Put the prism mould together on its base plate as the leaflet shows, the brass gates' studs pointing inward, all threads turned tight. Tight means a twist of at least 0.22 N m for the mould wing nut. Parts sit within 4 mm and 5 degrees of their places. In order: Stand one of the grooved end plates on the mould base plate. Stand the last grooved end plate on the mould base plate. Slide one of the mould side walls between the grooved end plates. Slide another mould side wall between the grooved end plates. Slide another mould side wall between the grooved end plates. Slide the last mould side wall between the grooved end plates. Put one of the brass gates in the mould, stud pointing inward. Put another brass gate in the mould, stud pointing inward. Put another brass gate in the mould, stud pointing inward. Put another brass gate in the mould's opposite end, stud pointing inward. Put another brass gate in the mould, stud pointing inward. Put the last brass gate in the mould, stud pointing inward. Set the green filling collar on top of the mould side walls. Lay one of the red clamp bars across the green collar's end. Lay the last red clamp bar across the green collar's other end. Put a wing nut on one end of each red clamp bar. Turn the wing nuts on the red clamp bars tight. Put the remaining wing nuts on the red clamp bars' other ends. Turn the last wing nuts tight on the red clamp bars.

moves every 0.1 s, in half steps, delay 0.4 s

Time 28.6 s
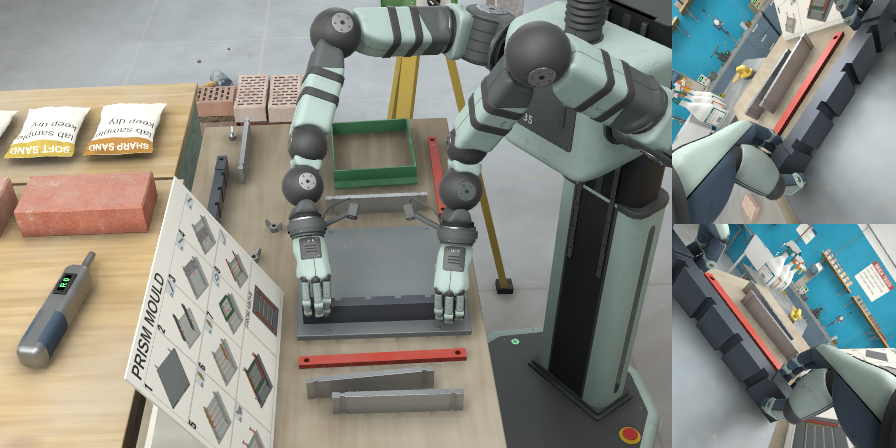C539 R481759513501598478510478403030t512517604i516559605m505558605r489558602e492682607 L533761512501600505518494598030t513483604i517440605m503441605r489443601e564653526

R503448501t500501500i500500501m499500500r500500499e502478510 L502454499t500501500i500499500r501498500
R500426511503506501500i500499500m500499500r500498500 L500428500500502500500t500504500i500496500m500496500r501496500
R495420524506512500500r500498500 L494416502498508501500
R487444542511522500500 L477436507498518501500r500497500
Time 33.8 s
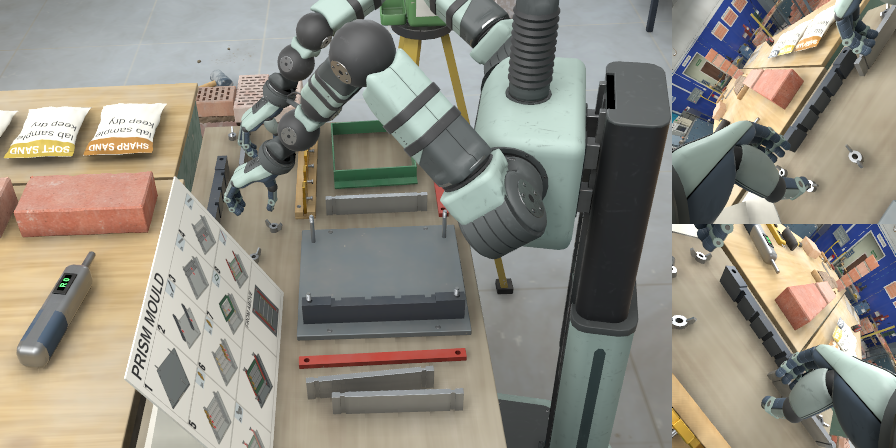C539 R452749616510599502401510491029t513519604i518560605m503560605r489560602e527663642 L452744564501600499598499482040t513487604i517434605m503434605r490434602e503646518

hold
R481498501 L478500500
R460498503 L457498505
R438498506500498500500 L432498508500498500500
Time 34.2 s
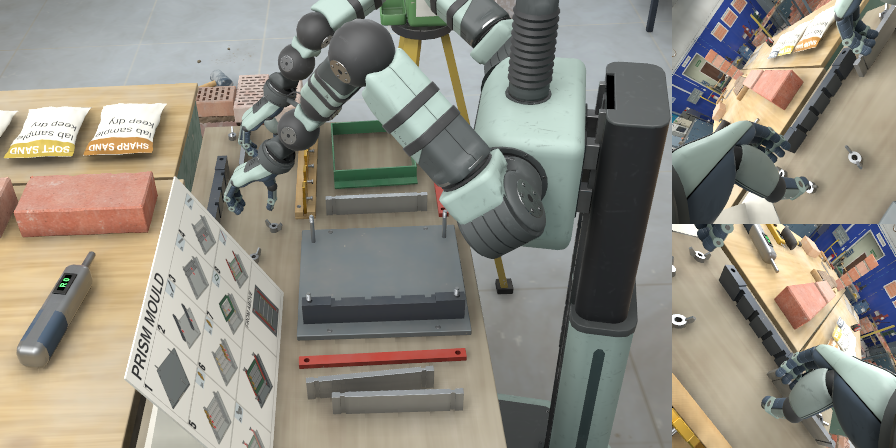C539 R452749616510599502401510491029t513519604i518560605m503560605r489560602e527663642 L452744564501600499598499482040t513487604i517434605m503434605r490434602e502646518

R422500510 L415502509
R417500512 L415514509
R425502511 L428528508
R448510506 L455536506501500502500
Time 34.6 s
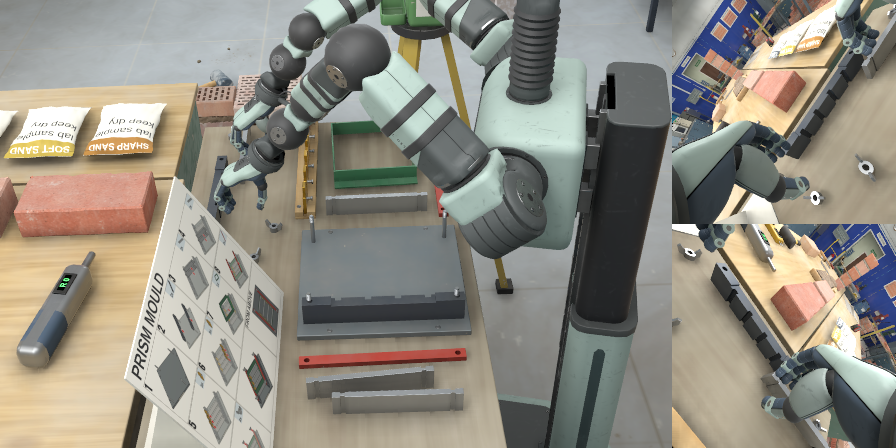C539 R447749617510599502401510491029t513519604i518560605m503560605r489560602e525664640 L446744565501600499598499482040t513487604i517434605m503434605r490434602e500648519

R473518502501498502500 L482536503
R491512499 L499520498
L504506498
hold
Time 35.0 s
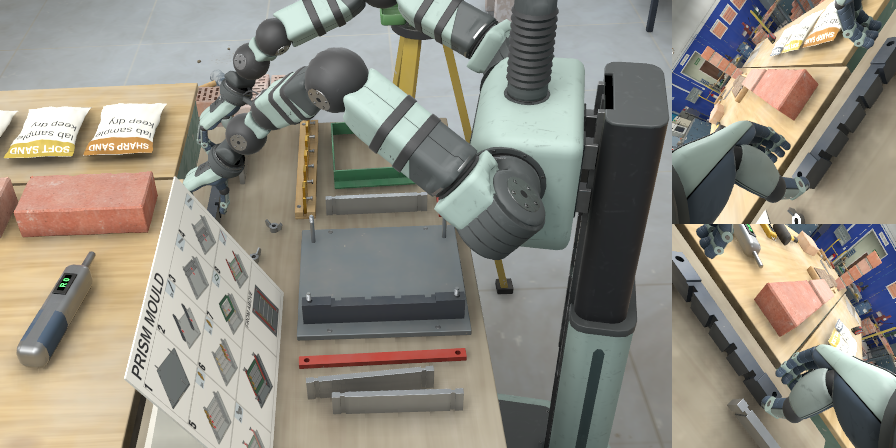C539 R430750621511599502401511491029t513519604i518560605m503560605r489560602e514670631 L429748568502600499598498483040t513487604i517434605m503434605r490434602e494658521

hold
R506512498 L501516497498498501500
R508524499499500498500 L502534499
R508532499 L504542498
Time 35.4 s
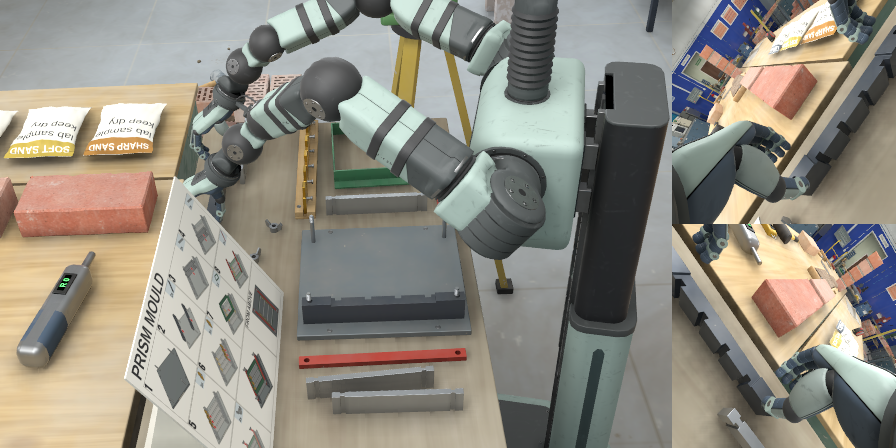C539 R427752621510599503401510490029t513519604i518560605m503560605r489560602e511673629 L427752568501600500599499483040t513487604i517434605m503434605r490434602e491662523

R504534498 L501540497
R503530497 L503536497
R503522497 L503528497
L504514498
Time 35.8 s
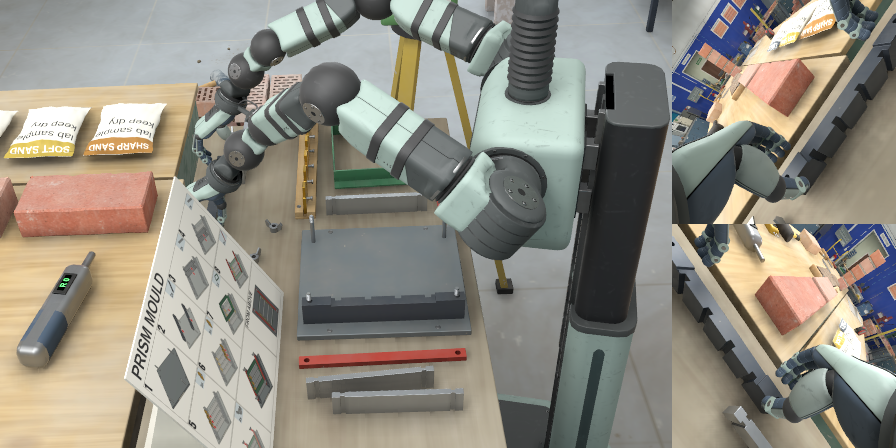C539 R428755621511599502401511490029t513519604i518560605m503560605r489560602e511675629 L428756568501600499599499484040t513487604i517434605m503434605r490434602e491665524

R502502499 L504504498
hold
Rt500501500i500499500m500498500r500498500 Lt500498500i500502500m500502500r500501500
Rt500504500i500496500m500495500r500495500 Lt500494500i500505500m500505500r500505500
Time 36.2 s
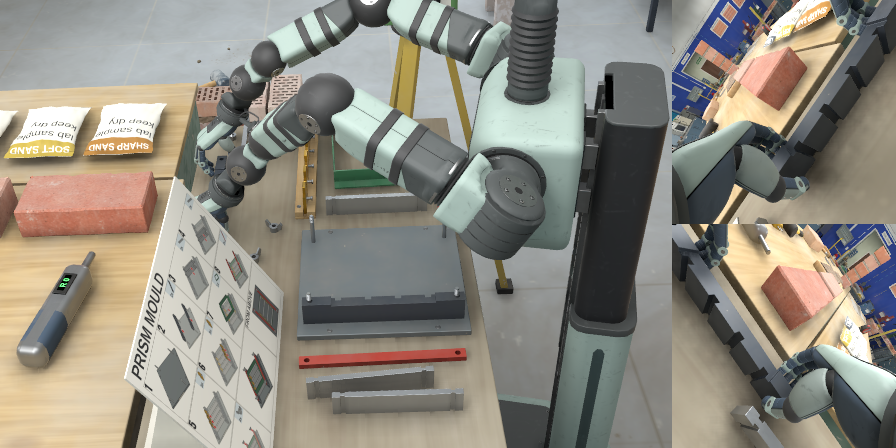C539 R428762621511599502401511489029t513519604i518560605m503560605r489560602e510678629 L428764568501600499599499484040t513487604i517434605m503434605r490434602e489670526

Rm500495500r500495500 Lm500505500
Rt500504500i500496500m500495500r500495500 L501498497t500495500i500505500m500505500r500505500
Rt500504500i500496500m500495500r500495500 Lt500496500i500504500m500505500r500505500
Rt500504500i500496500m500495500r500495500 Lt500496500i500504500m500505500r500504500
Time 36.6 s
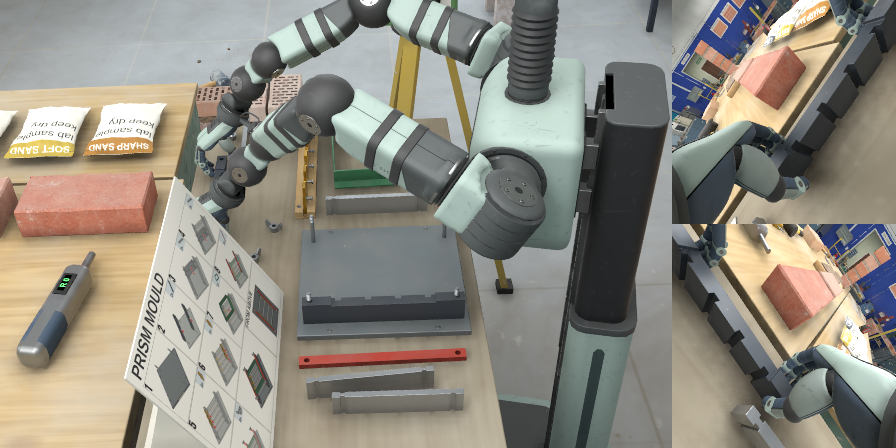C539 R428762621511599502401511489028t513519604i518559605m503559605r490559602e510679629 L428765568501600499599499484038t513486604i517435605m503435605r490434602e489670526

Rt500499500i500501500m500494500r500495500 Li500504500m500505500r500504500
Rt501515496i500492498m500496498 Lt500496500i500504500m500505500r500504500
Rt503531486i499483493m500492495 Lt500496500i500504500m500505500r500504500
Rt506541476i499477489m501488493r501493497 Lt500501500i500505500m500505500r500504500
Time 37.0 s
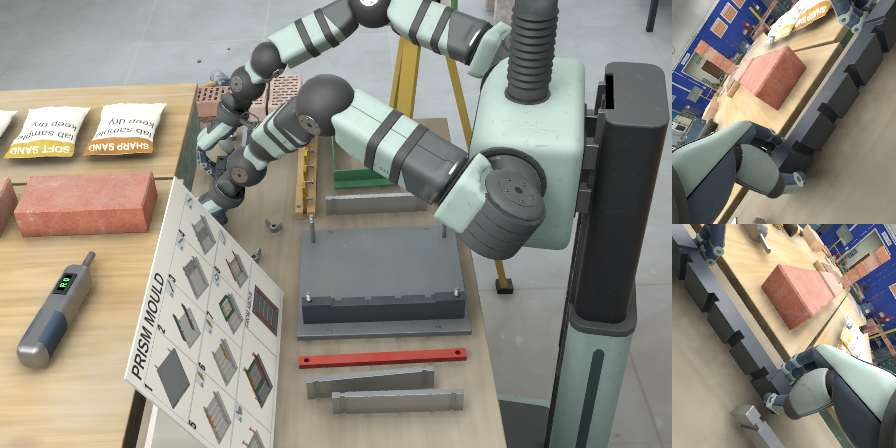C539 R428762621511599502401511489018t513523605i518555605m503553606r489553602e510679629 L428765568501600499599499484026t513480604i517441605m503442605r490441602e489670526

Rt505539477i499478490r501492497 Li500505500m500505500r500504500
Rt505539477i499477490m501486494 Lt500491498i500504499m500502499r500506500
Lt502474491i500512495m500506496
Rm500487494 Lt505461481i499520491m501511494
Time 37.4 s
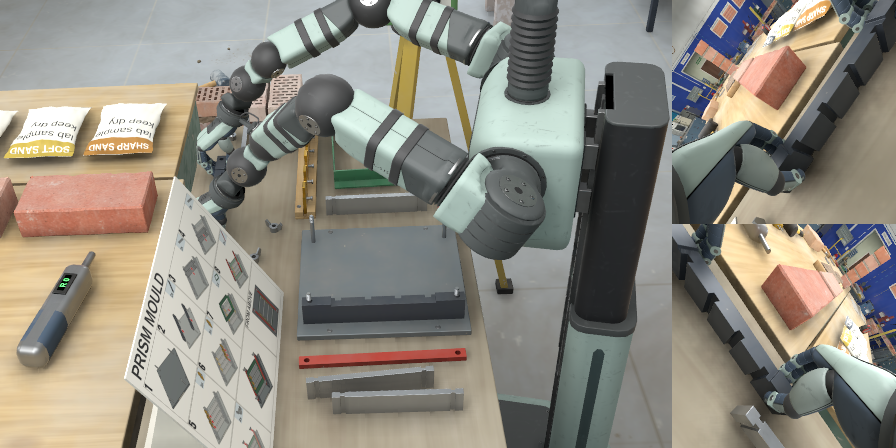C539 R428762621511599502401511489015t513525604i518553605m503552605r489550603e510679629 L428765568501600499599499484019t513477605i517445605m503447605r490445602e489670526

Lt505460477i499523488m501513493r500506498
Li500524488m501514493r501507497
Lt505461478
Lr501507497
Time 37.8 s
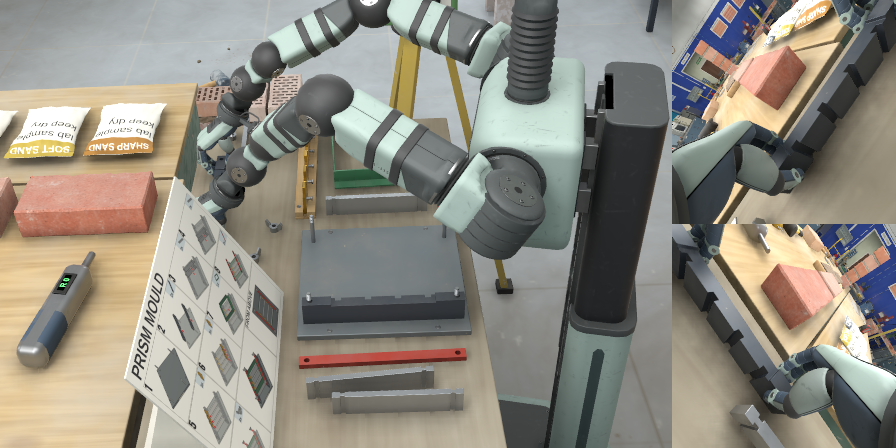C539 R428762621511599502401511489014t514526604i520553605m504551605r490549602e510679629 L428765568501600499599499484016t513476604i518448605m503449605r490451602e489670526

Lt505461477
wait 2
R504486494 L501484497
R504470494 L501470497
R502446495 L500446500
R505424496 L504426498
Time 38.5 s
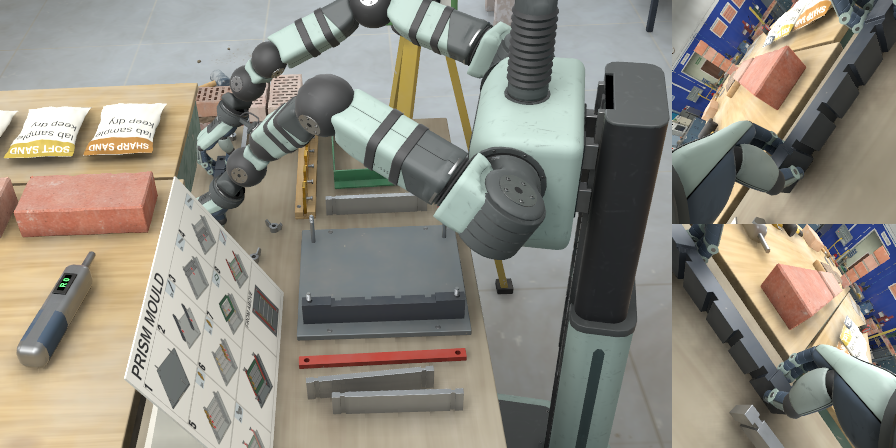C539 R428762621511599502401511490014t514526604i520553605m504551605r490549602e510679629 L428765568501600499599499484014t513475604i517448605m503449605r490451602e489670526

R507410495 L506410498
R504412494i496476489e507470491 L504410498
R502430495 L501428497
R502454495 L499450498
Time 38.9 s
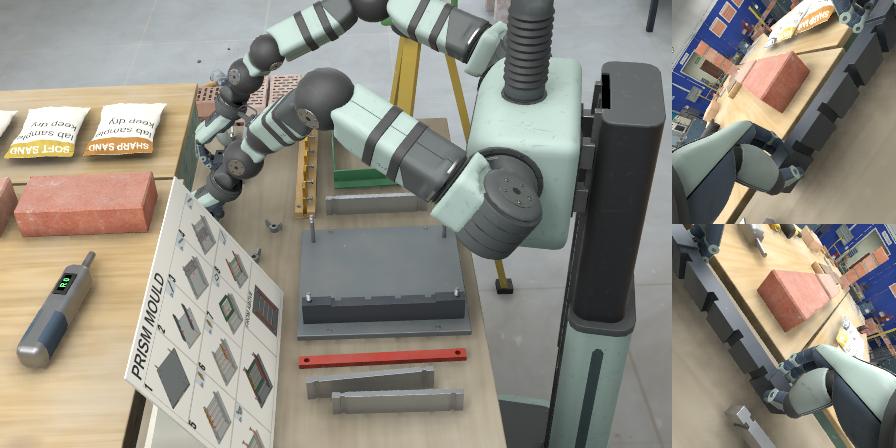C539 R428756621511599502401511490014t515526604i520553605m504551605r490549602e511676629 L427759568501600498599498484014t513475604i517448605m503449605r490451602e490667525

R501472497 L500470500
L502482499
R505490496 L504488498
hold
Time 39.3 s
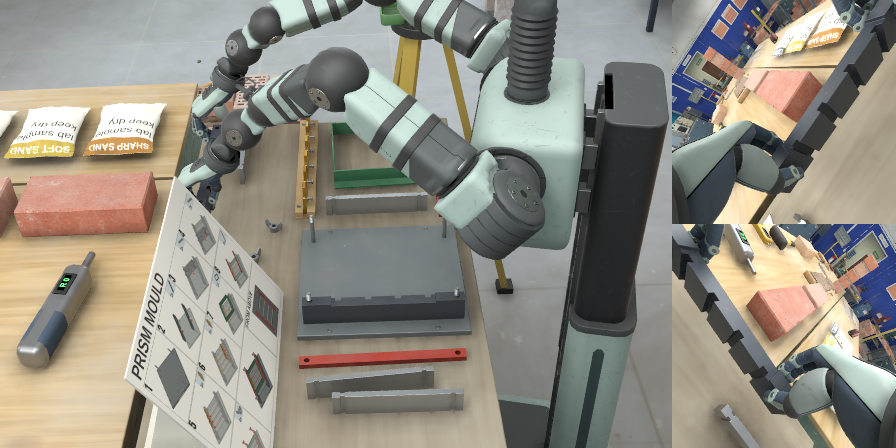C539 R428742621511599502401511489014t514526604i518553605m504551605r490549602e514668629 L428745568501600498599499483014t513475604i517448605m503449605r490451602e494658522

B500500499
Lt504461477i500523489m501513494 B496503493
B490509481
B482516467
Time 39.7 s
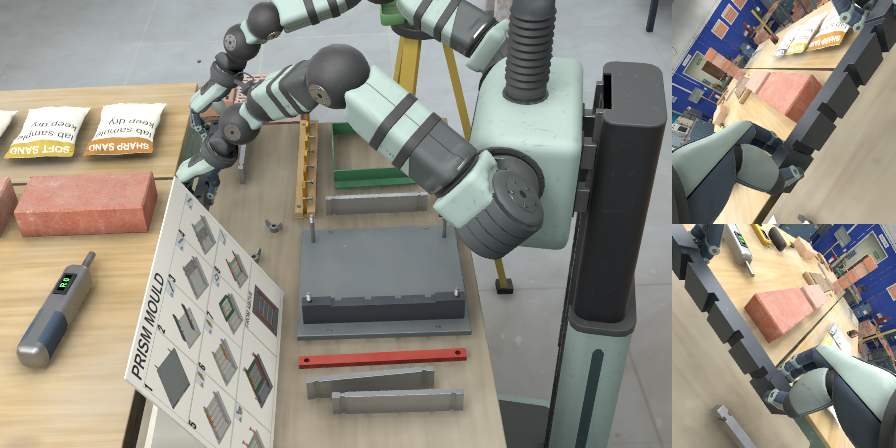C539 R428740621511599502401511489014t514526604i518553605m504551605r490549602e514667629 L428743568501600498599499484014t513475604i517448605m503449605r490451602e495656522

B475523454
B470528444
B465533435
B462536429
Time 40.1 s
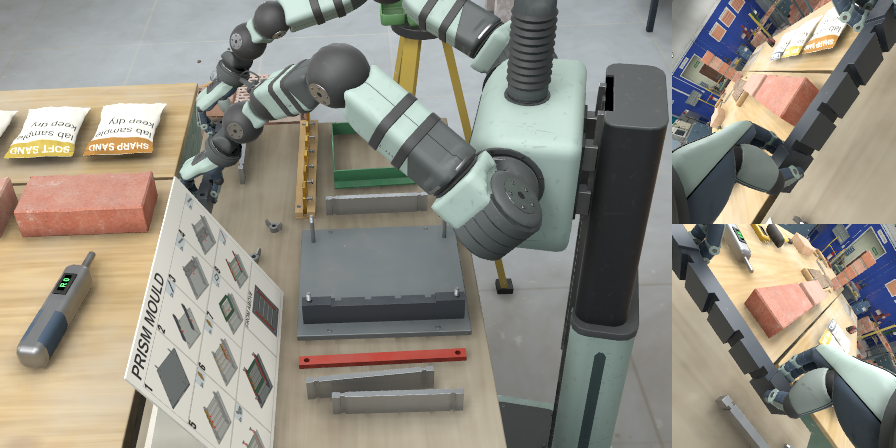C539 R432741624511599501401512493014t514526604i518553605m504551605r490549602e518667628 L430744571501600498598498480014t513475604i516448605m505449605r490451602e496656522

B461538425
B460539423
Rt503539477r501492497 B461538424
B463536429
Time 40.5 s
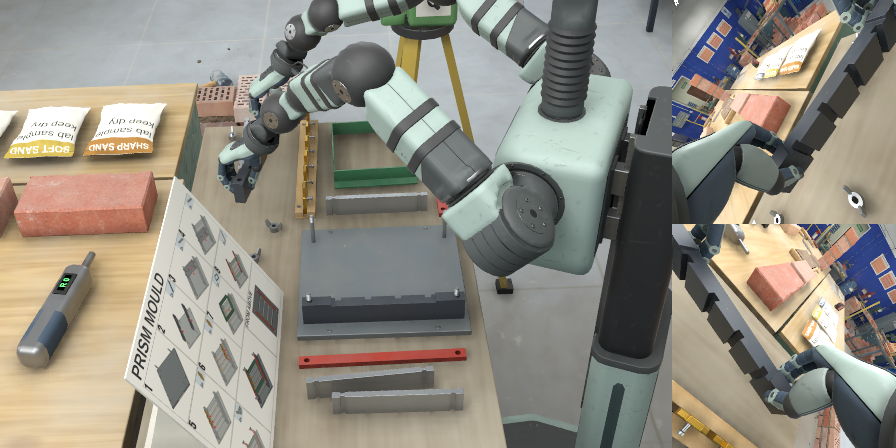C539 R456740631511599500401511508014t514526604i518553605m504551605r490549602e542666623 L446743579500600498594499466014t513475604i516448605m505449605r490451602e503656521

B467532436
Lt503461477r501508496 B470527444
B476521456
B483515469
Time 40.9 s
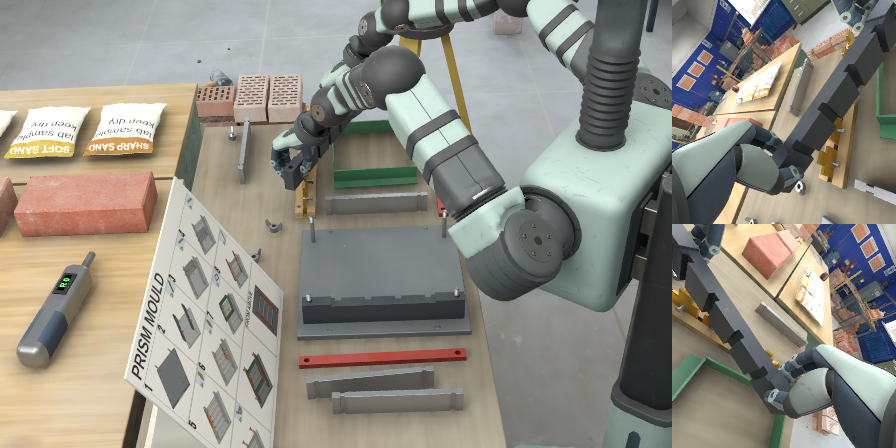C539 R496740635511599497406511532014t514526604i518553605m504551605r490549602e574667608 L473743588500600498582499443014t513475604i516448605m505449605r490451602e513656518

B491509482
hold
hold
hold
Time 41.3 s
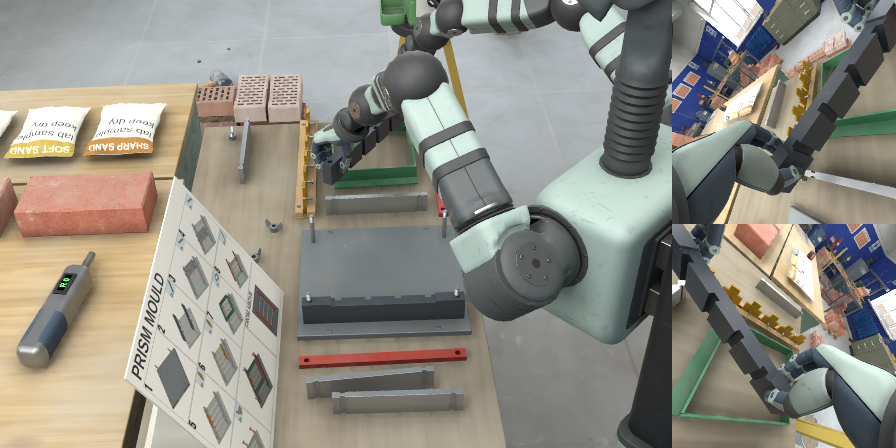C539 R520740633510599496412511546014t514526604i518553605m504551605r490549603e594667593 L490743589500600498573499432014t513475604i516448605m505449605r490451602e520657514

hold
hold
L503488492
hold
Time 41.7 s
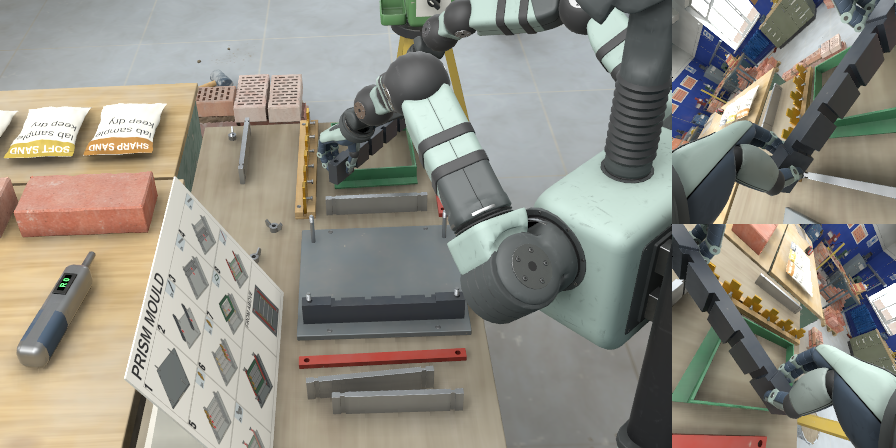C539 R522740633510599495413511548014t514526604i518553605m504551605r490549603e598667590 L492743590500600498572499430014t513475604i516448605m505449605r490451602e521657514

hold
hold
hold
R507472480500506500500 L499474487500506500500
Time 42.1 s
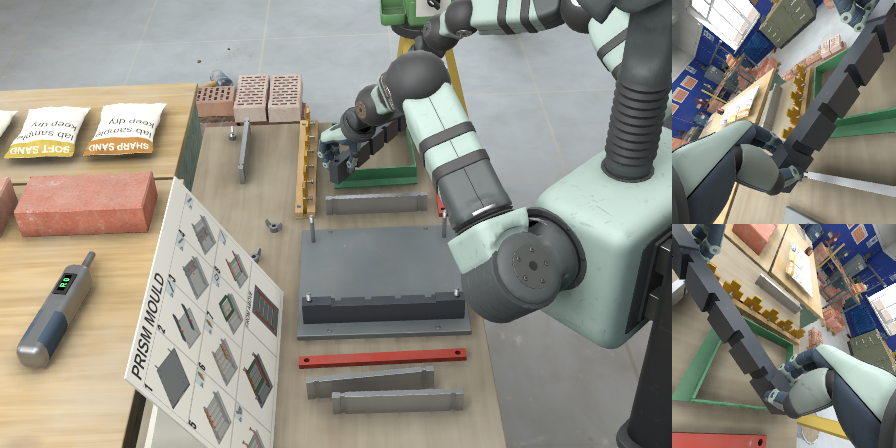C539 R523740633510599495413511548014t514526604i518553605m504551605r490549603e598667590 L492743590500600498572499430014t513475604i516448605m505449605r490451602e521656513

R513456464500512500500 L492458480500512500500
R517460437503524501500 L482460466503522501500
R524478415502534499500 L479478454503532501500
R525488403500538500500 L476490452501536502500
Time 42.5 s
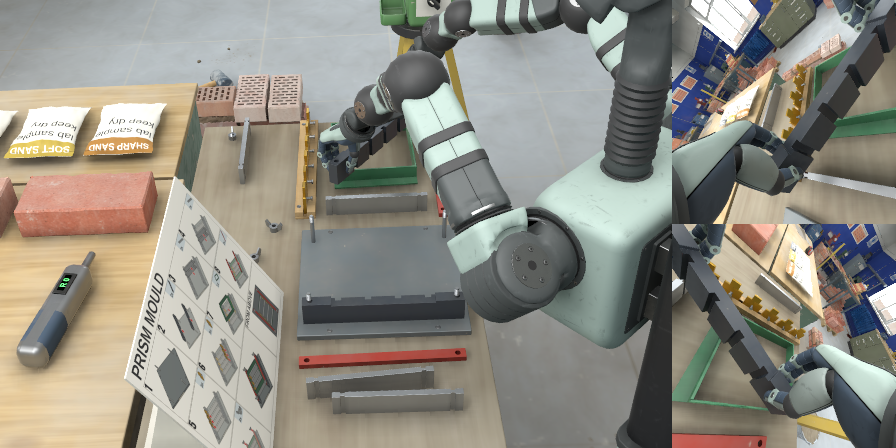C539 R523740633510599495413511548014t514526604i518553605m504551605r490549603e598667590 L492743590500600498571499430014t513475604i516448605m505449605r490451602e521656513

R525492403500538500500 L476494456500538500500
R525494403499538498500 L479494459500538500500
R522494400499540498500 L481492458501538502500
R521494398499540498500t501539477r501492496 L483492457501538502500
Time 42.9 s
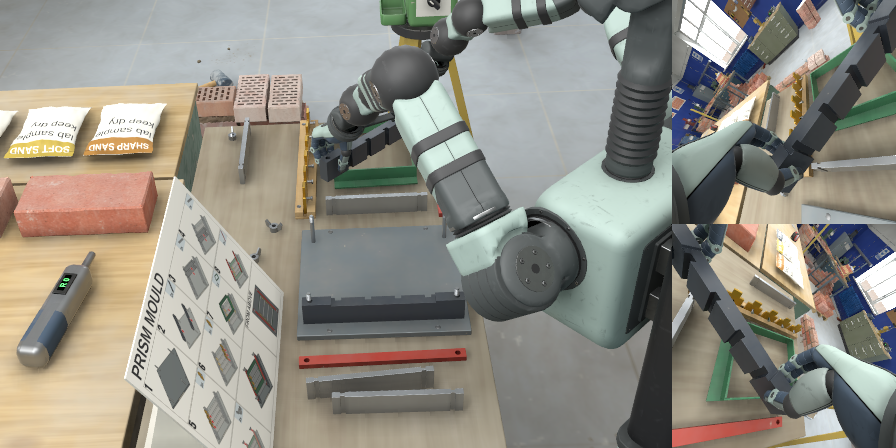C539 R527735619509599494424511564014t514526604i518553605m504551605r490549603e603659588 L488737583500600499557499418014t513475604i516448605m505449605r490451602e516650506

R520494397499540498500 L484492457501538502500
R518494396499540498500e447486455 L485494459501538502500
R515494394501540497500e441482440 L487494462500536500500
R515498399499538498500e440476423 L490496465500536500500
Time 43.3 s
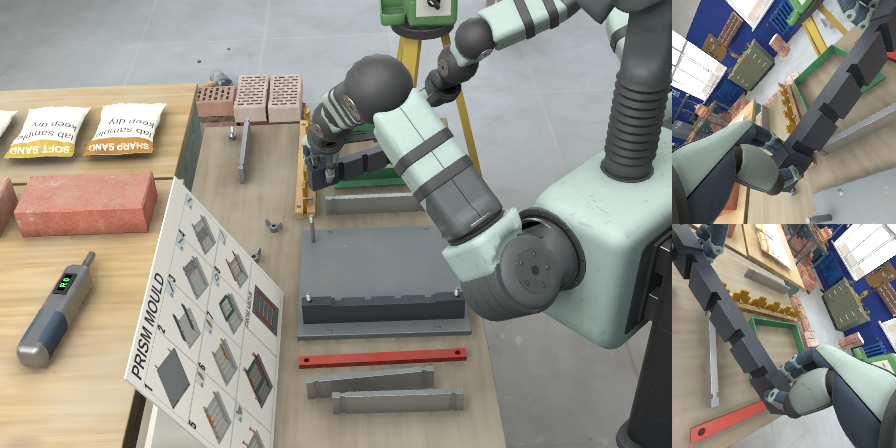C539 R531735599507599492445510583014t515526604i518553605m504551605r490549602e602652582 L484738575499600499530499405014t513475604i516448605m505449605r490450602e507648496

R513500406499536498500e447474413 L493500466501534502500
R512514430499528498500e456492434 L494512474501524502500
R512524456499518498500 L495522483499514503500
R512518482 L496516495
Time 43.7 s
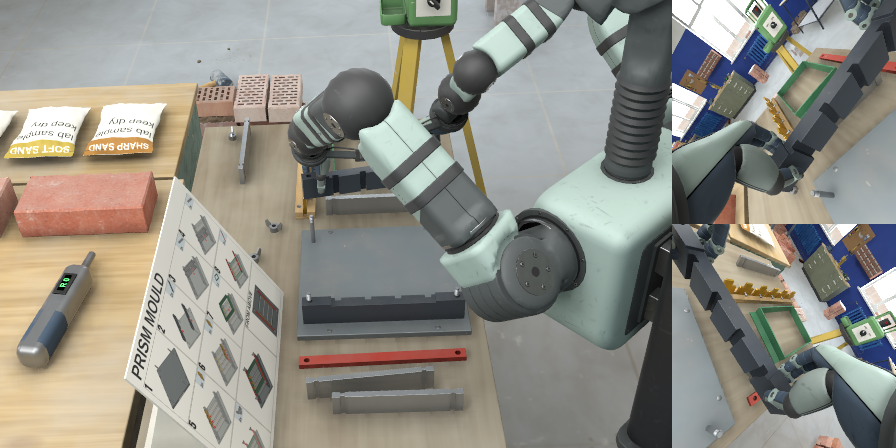C539 R532734579504599491467510594014t515526604i518553605m504551605r490548602e591648571 L482738569500600500506500400014t513475604i517448605m505449605r490450602e500648489

R512504497
hold
hold
R513500499 L498496494
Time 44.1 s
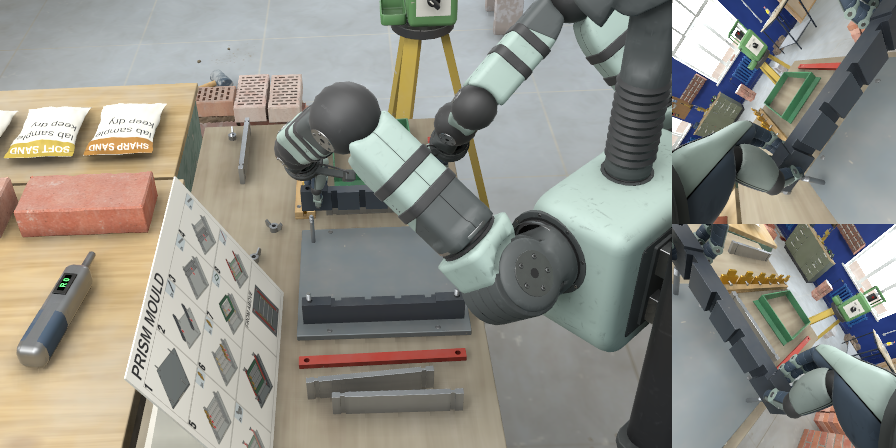C539 R533738564502600491487509599014t515526604i518553605m504551605r490548602e582645558 L482742563500600500485500401014t514475604i517448605m505449605r490450602e496651486

R512508504499498498500 L496504495501494502500
R511512506497496499500 L497508497
R512510508 L497506499499492503500
R513504505 L497502499
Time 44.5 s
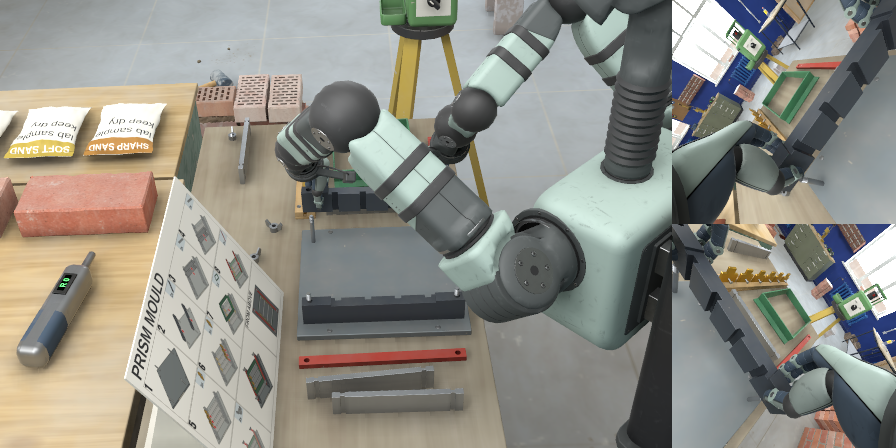C539 R533739564502600491487510599014t515526604i518553605m504551605r490548602e581646557 L482742564500600500484500401014t514475604i517448605m505449605r490450602e496651486

R513498501499500498500 L497496499i500522490m499514493r501509496
hold
Rt499539477i498476488r501493497
R509496501
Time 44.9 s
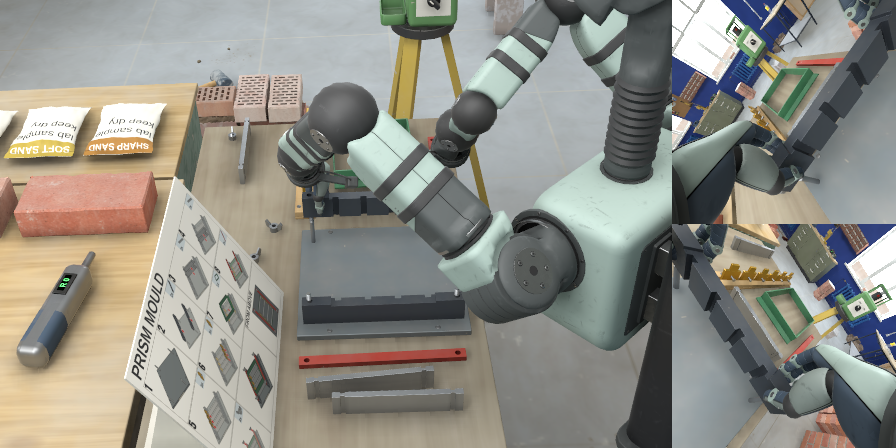C539 R533742565502599490485510598014t515526604i518553605m504551605r490549602e581647559 L482745563500600500487500401014t514475604i517448605m505449605r490450602e496652487

hold
R508498503 L494496500
R507502501 L493498499
R509504501499498498500 L495500498
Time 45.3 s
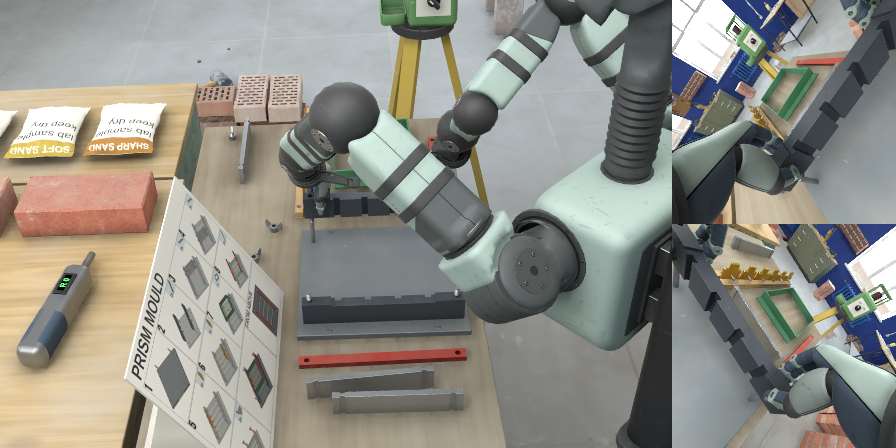C539 R533742565502600490485510598014t515526604i519553605m504551605r490549602e581647559 L482745563499600500487500401014t514475604i518448605m505449605r490450602e496652487

R511508500 L495506498
R510512498 L497510499
R511512495 L498514494
R511508495 L497510493
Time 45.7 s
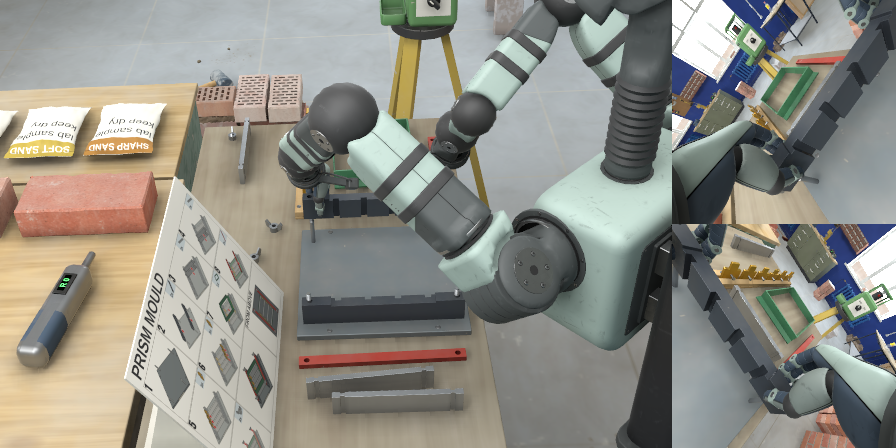C539 R533743565502600490485510598014t515526604i519553605m504551605r491549602e580647559 L482746563499600500487500401014t514474604i518448605m505449605r490450602e496653487

R508504499 L495502498
R504500505 L490498502
R504498500 L490496497
R509498494 L493496494
